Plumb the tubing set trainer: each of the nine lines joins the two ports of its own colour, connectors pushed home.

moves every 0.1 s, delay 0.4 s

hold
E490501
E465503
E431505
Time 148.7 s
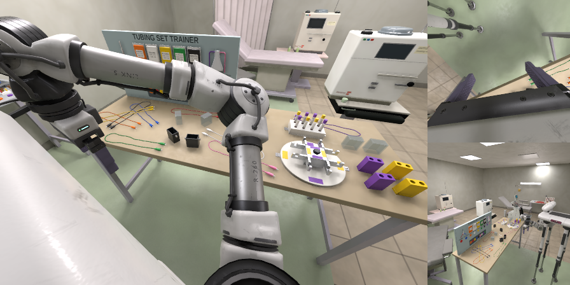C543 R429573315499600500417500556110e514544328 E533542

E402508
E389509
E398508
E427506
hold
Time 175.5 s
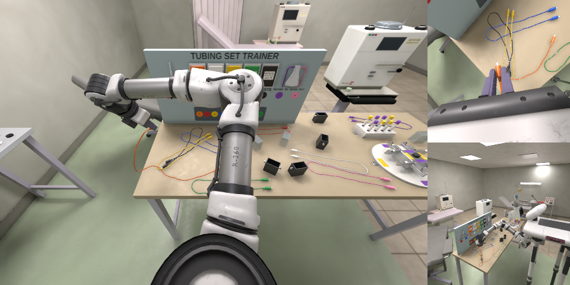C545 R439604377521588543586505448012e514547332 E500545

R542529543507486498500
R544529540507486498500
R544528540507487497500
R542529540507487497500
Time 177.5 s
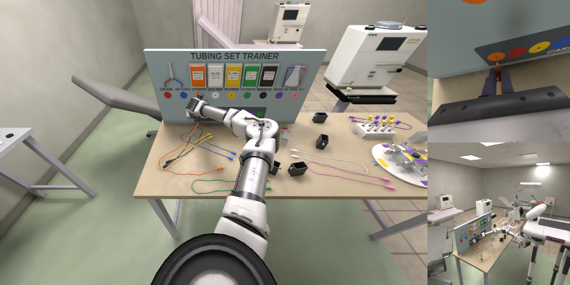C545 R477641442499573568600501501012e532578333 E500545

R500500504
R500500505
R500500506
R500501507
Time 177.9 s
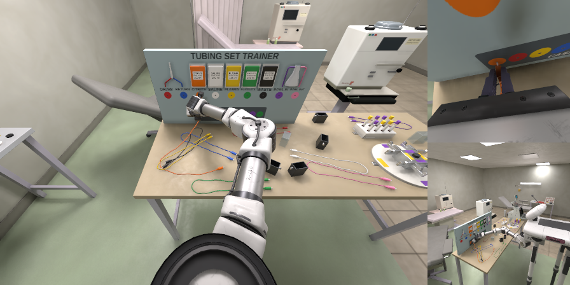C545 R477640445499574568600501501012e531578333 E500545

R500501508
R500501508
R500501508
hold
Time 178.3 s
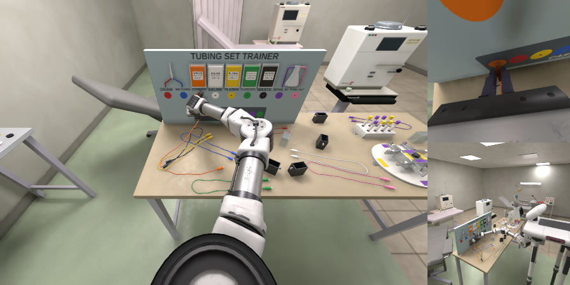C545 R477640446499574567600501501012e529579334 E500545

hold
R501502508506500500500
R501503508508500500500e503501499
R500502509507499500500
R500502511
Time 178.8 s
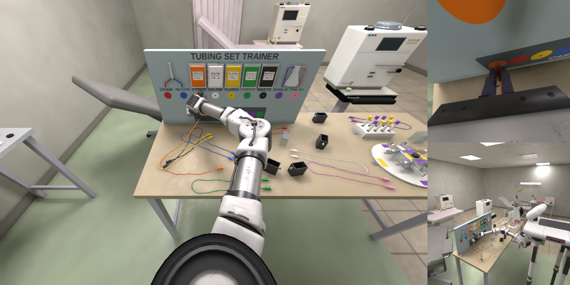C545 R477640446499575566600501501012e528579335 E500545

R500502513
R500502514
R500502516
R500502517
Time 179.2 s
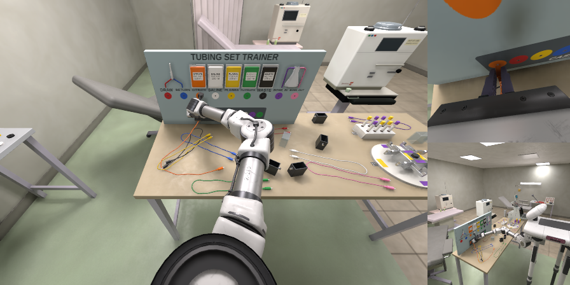C545 R477641447499571570600500501012e530579334 E500545

R500502516
hold
hold
R500501508
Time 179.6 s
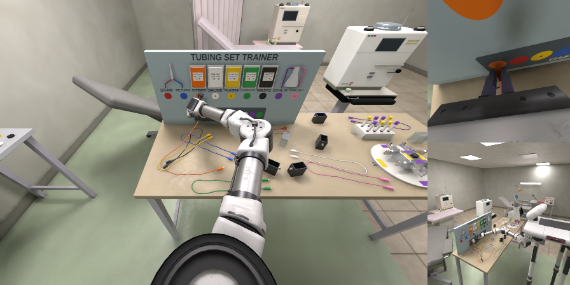C545 R477641448499571570600500501012e528580335 E500545

R500500503
R500500501
R500500499
R500500499
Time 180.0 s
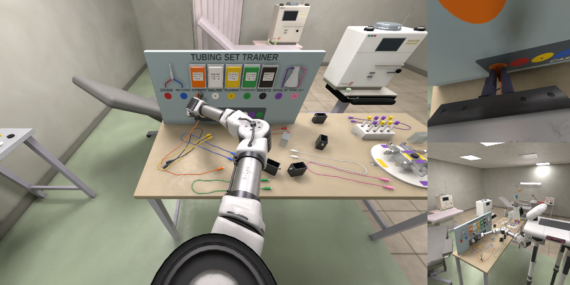C545 R477641448499571570600500501012e528580335 E500545

hold
hold
R500500499500500500521
hold
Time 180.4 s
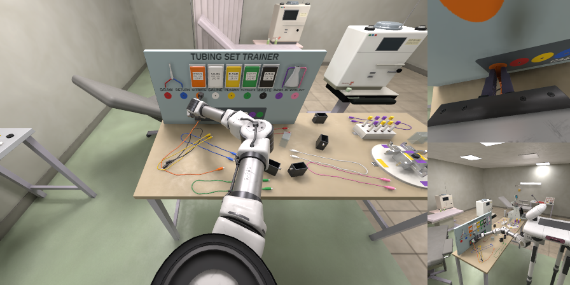C545 R477641447499570572600501501012e530580334 E500545

hold
hold
hold
hold
R501495495
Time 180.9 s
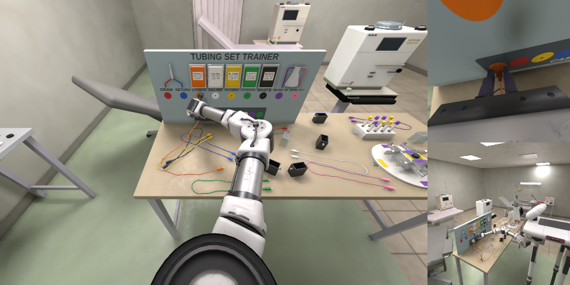C545 R477641447499570572600501501027e530580334 E500545

R501485486
R504480476499504500500
R507484468496512501500
R509493465494520502500e505483496
R510498466493526502500
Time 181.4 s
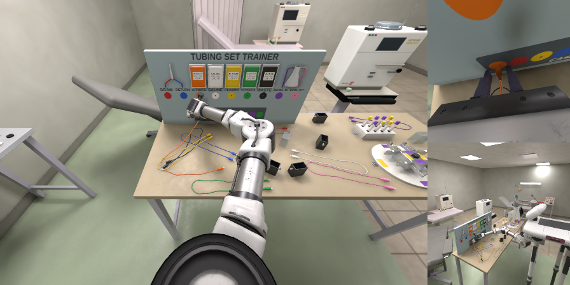C545 R477640446499570572600500501033e531579333 E500545

R511502468494529501500
R511503469495531501500
R511505470497531500500
R510506470499531498500
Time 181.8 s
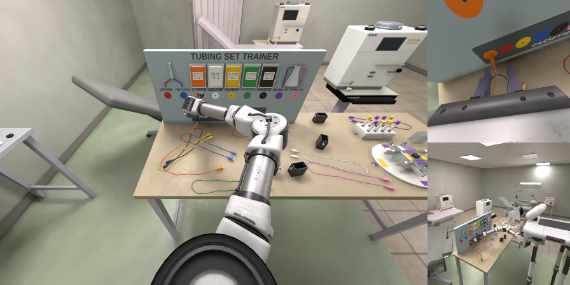C545 R480634433511573567598502482033e536572331 E500545

R509511473501528497500
R508517476502522497500
R506521483502515498500
R503522491
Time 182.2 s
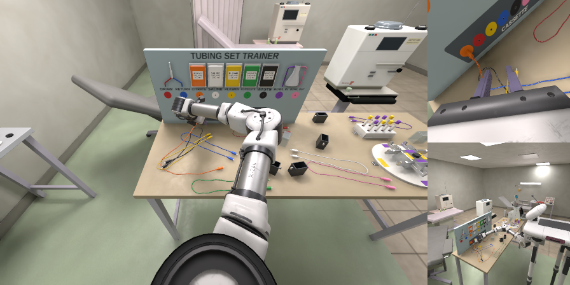C545 R484635421535577554583501444033e532570332 E500545

R501517498
hold
hold
hold
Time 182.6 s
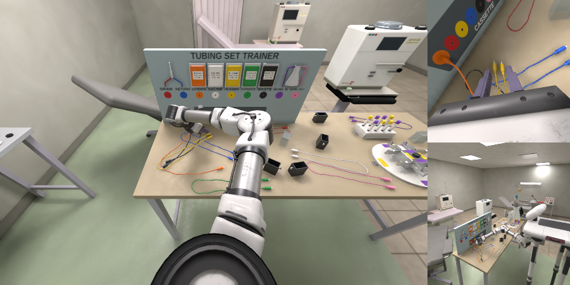C545 R487642412551574544564501423033e527574335 E500545

hold
hold
R500500500500500500486
hold
hold
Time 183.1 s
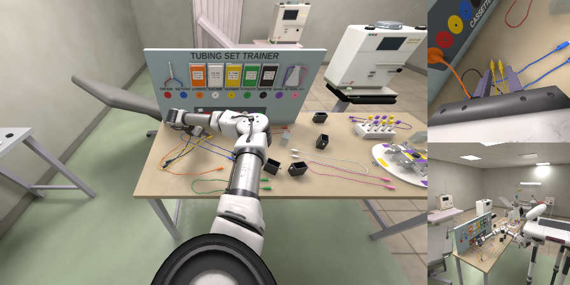C545 R487645413551574543564500423033e527575335 E500545

hold
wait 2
R503504502
R508512506
R513520509499501500500
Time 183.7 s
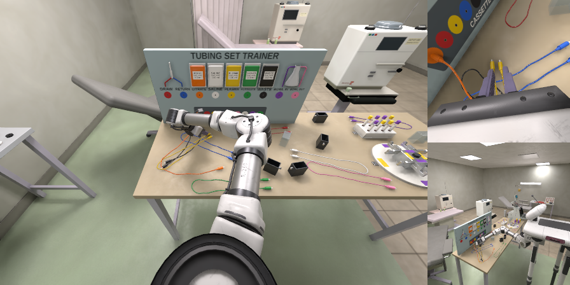C545 R487645413551574543564500423019e527575335 E500545

R513526510
R510526507
R505521504
R502513502
R500508500
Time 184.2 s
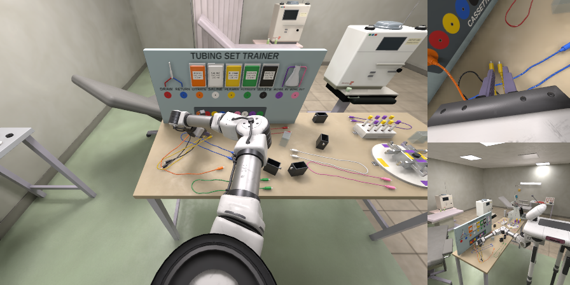C545 R490649415552574543564500423019e527577335 E500545

hold
hold
hold
hold
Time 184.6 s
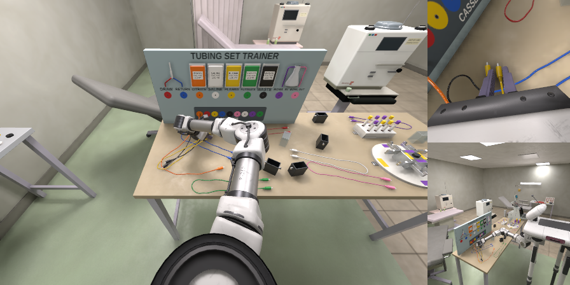C545 R493656417552574543564500423018e526582335 E500545

hold
hold
R500502501500500500482
hold
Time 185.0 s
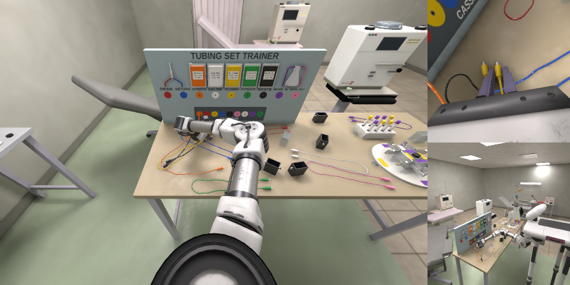C545 R493657416552574543564500423019e526582335 E500545

R500501501
hold
hold
hold
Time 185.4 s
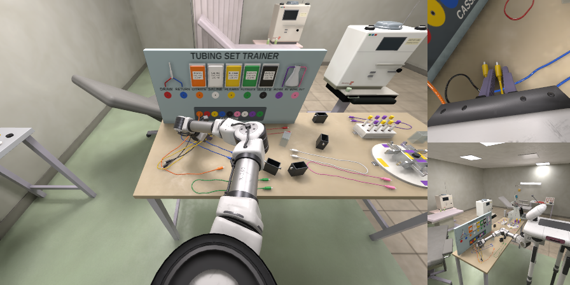C545 R492657417552574543564500423013e526582335 E500545

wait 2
R501485500
R500467499
R496448496499499501500
R492440490499498501500
R488436486499496501500
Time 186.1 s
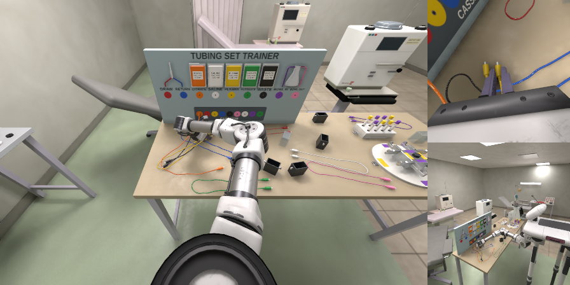C545 R493656416552574543564499423012e526582335 E500545

R484437483498493500500
R481438480498491501500
R480439479497489501500
R479440478497486502500
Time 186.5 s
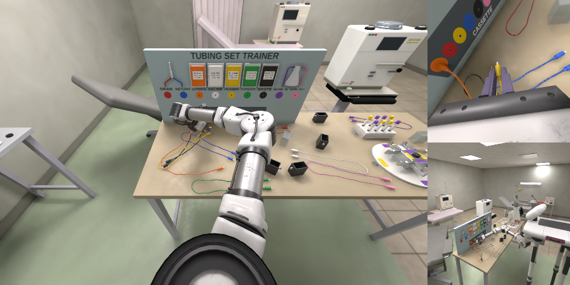C545 R491636414550575543565500424012e529573334 E500545

R478440478497483502500
R477440479499482502500
R477440480500481501500e509479487
R478439481503481500500e510487489
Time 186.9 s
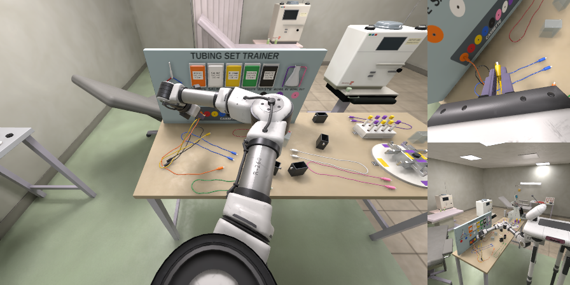C545 R483611406543577547575499434012e533558330 E500545

R479438482507481500500e510489490
R480436484514481499500e511494491
R480435485519482497500e511495491
R480434486523483496500e508500495
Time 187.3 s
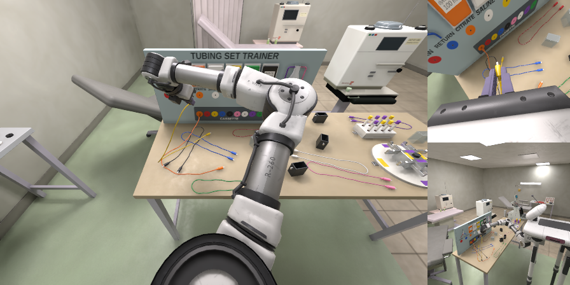C545 R474587398528578556589500455012e537547324 E500545

R480433486525485496500e505497495
R481432486525488496500e501499499
R481432485525490495500e497492497
R481431484525493495500e491493502
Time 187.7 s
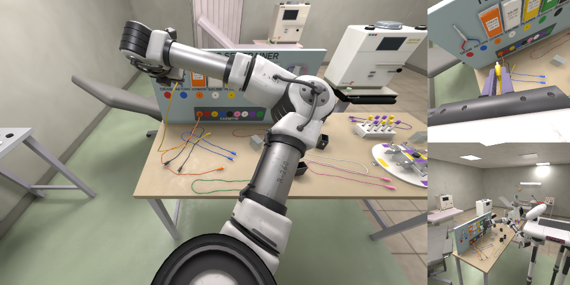C545 R465557391511561579598504483012e542543319 E500545

R481431484525495496500e489490501
R482431483524497498500e487484499
R482431482523499499500e483486502
R483431481523499500500e481486501
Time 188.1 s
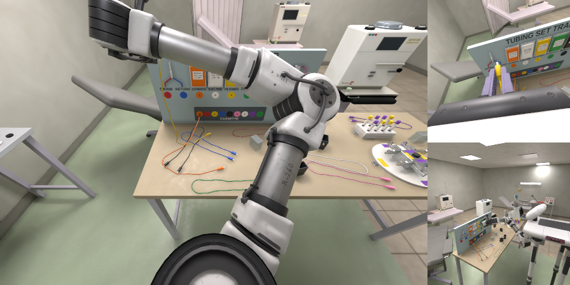C545 R458533386502534594600501498012e542542318 E500545

R482432481522499501500e479489503
R483431481523500501500e479488502
R485431480523500500500e481484498
R491431480523500500500e485490500
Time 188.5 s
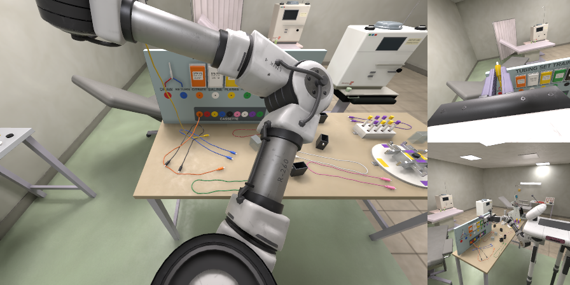C545 R451505379499502600600498501012e536537319 E500545

R499432480522500500500e491492498
R515443485515500500500e504494494
R527456489508500500500e515494489
R533472494
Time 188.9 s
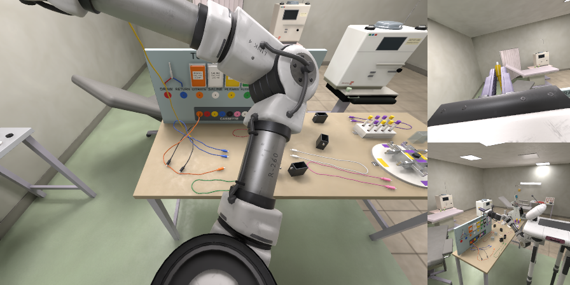C545 R445477371499471596600498500012e528531319 E500545

R529485497
R517494500
hold
hold
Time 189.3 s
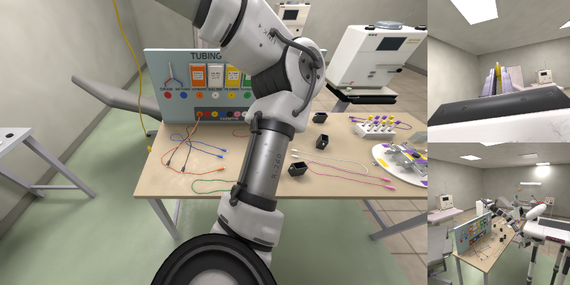C545 R453454365499455589600498500012e530528316 E500545

hold
hold
hold
R501501501
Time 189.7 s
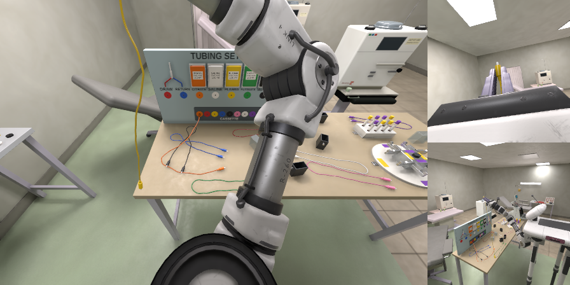C545 R458453365499455589600498500012e533529315 E500545

hold
hold
hold
hold
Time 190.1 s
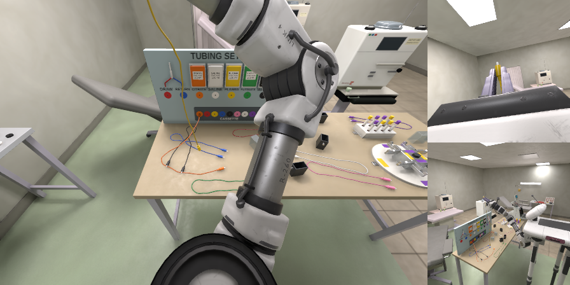C545 R458453365500455589600498500012e533529315 E500545

hold
hold
hold
hold
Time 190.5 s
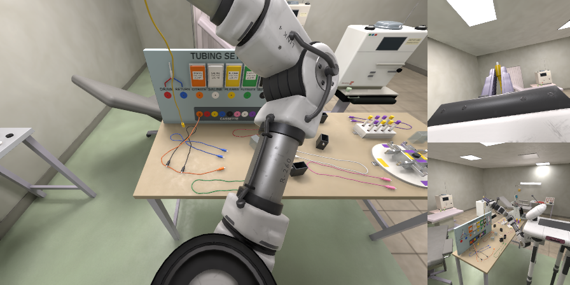C545 R458453365500455589600498500012e533529315 E500545

hold
hold
hold
hold
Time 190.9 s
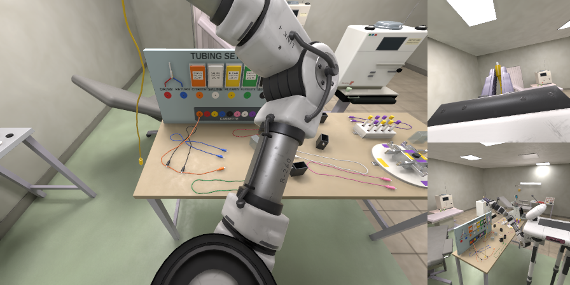C545 R458453365500455589600498500012e533529315 E500545

hold
hold
hold
hold
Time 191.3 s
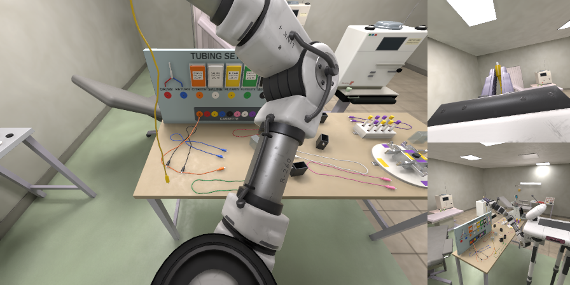C545 R458453365500455589600498500012e533529315 E500545

hold
hold
hold
hold
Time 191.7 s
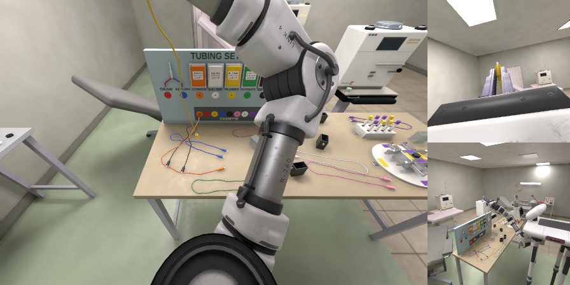C545 R458453365500455589600498500012e533529315 E500545

hold
hold
hold
hold
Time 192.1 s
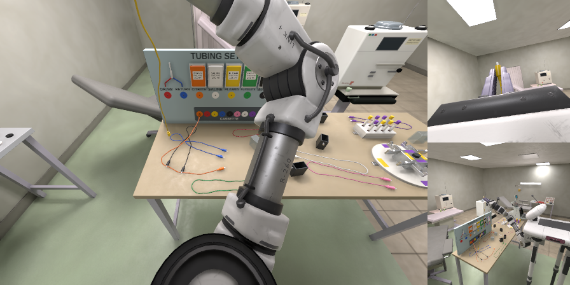C545 R458453365500455589600498500012e533529315 E500545

hold
hold
hold
hold
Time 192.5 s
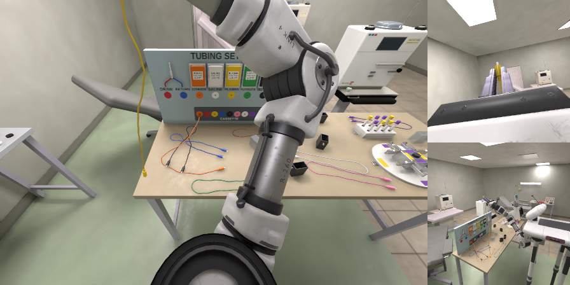C545 R458453365500455589600498500012e533529315 E500545

hold
hold
hold
hold
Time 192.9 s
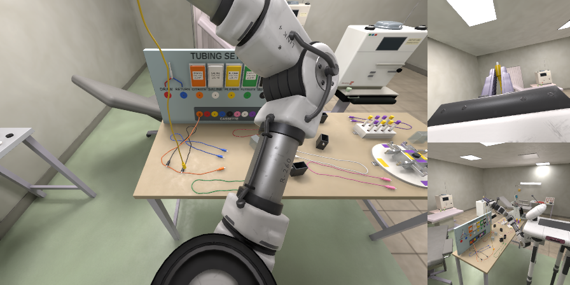C545 R458453365500455589600498500012e533529315 E500545

hold
hold
hold
hold
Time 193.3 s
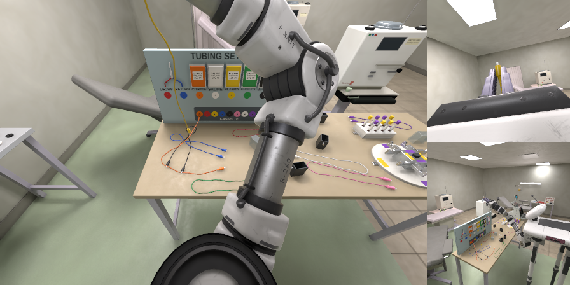C545 R458453365500455589600498500012e533529315 E500545

hold
hold
hold
hold
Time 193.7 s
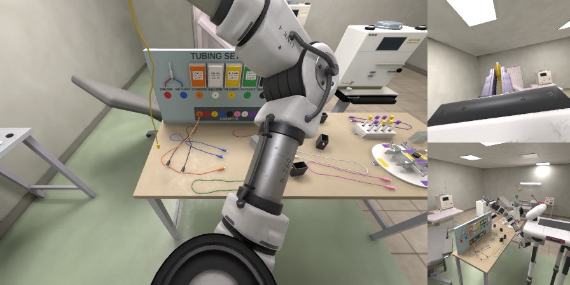C545 R458453365500455589600498500012e533529315 E500545

hold
hold
hold
hold
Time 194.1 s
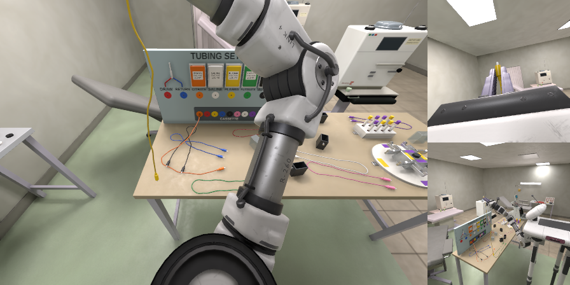C545 R458453365500455589600498500012e533529315 E500545

hold
hold
hold
hold
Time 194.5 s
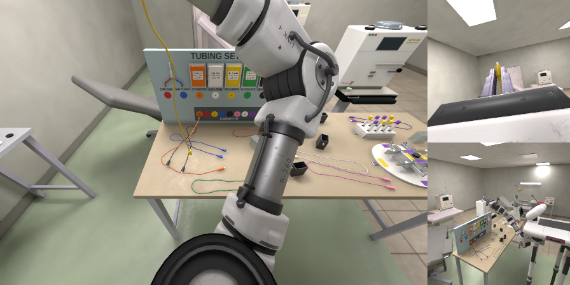C545 R458453365500455589600498500012e533529315 E500545

hold
hold
hold
hold
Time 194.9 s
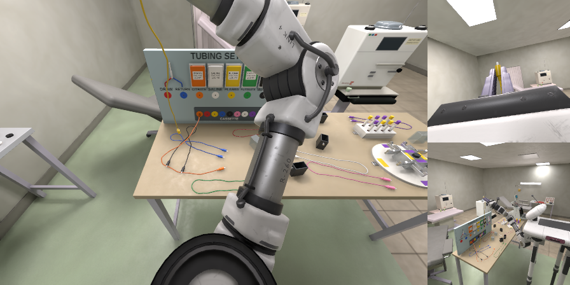C545 R458453365500455589600498500012e533529315 E500545

hold
hold
hold
hold
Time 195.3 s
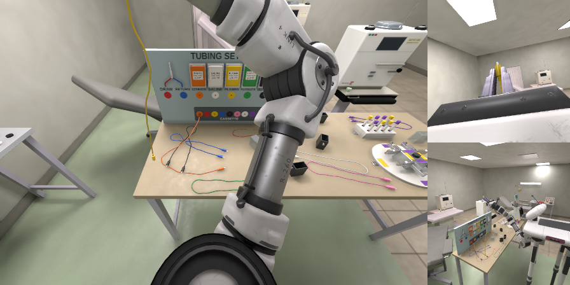C545 R458453365500455589600498500012e533529315 E500545

hold
hold
hold
hold
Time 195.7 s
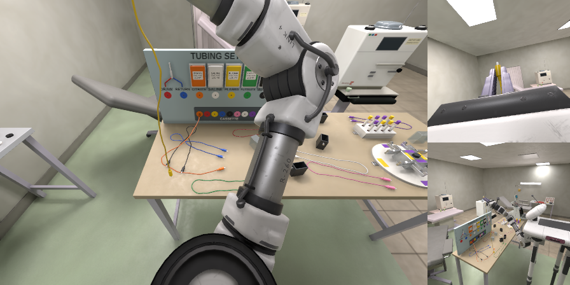C545 R458453365500455589600498500012e533529315 E500545

hold
hold
hold
hold
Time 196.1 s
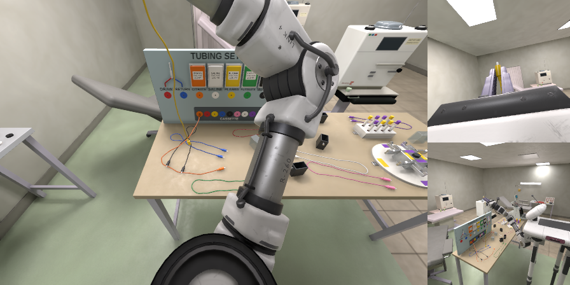C545 R458453365500455589600498500012e533529315 E500545

hold
hold
hold
hold
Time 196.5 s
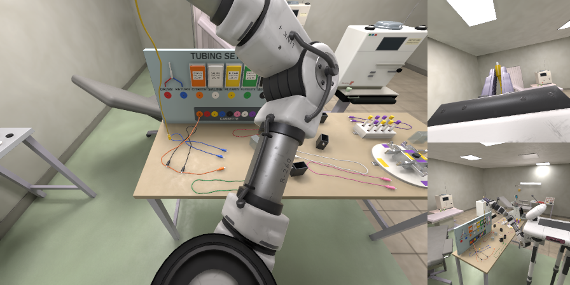C545 R458453365500455589600498500012e533529315 E500545

hold
hold
hold
hold
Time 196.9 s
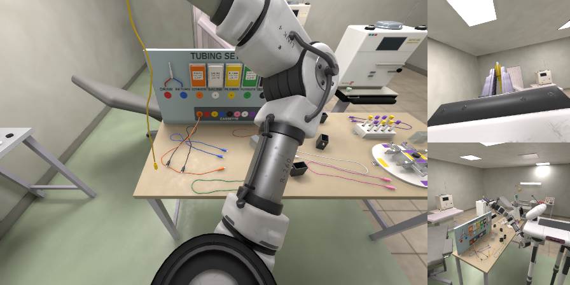C545 R458453365500455589600498500012e533529315 E500545

hold
hold
hold
hold
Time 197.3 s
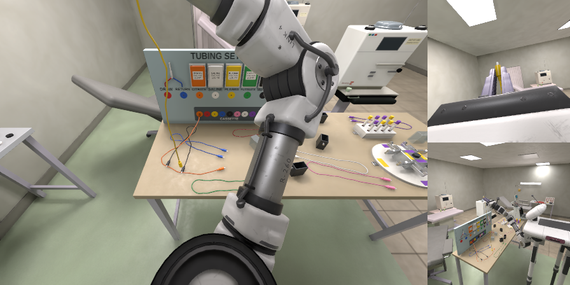C545 R458453365500455589600498500012e533529315 E500545

R502500501
R515501502
R531503503
R548503505
